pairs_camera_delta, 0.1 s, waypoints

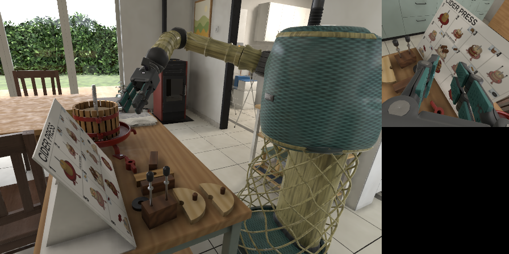R -188 -73 692, -27 79 -55, -95 -13 27, 34. Camera 1239, 4 -94 -35

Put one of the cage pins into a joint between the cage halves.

position x=+29 y=+33 z=-48 rotation rx=-0.7 ry=+10.9 rz=+4.7
